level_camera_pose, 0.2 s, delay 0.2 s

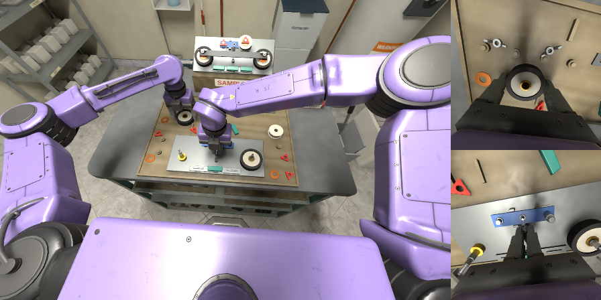R -30 495 276, 0 100 0, 100 0 -7, 11. L -167 516 447, 0 100 0, 100 0 -8, 75. Base. Head 4 61. Camera 544, 0 88 48, 100 0 0
R493624319500600500600500493011 L458629362500600500600500492075 B500500500 E500500

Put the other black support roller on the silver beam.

R493624319500600500600500493026 L458629362500600500600500492065
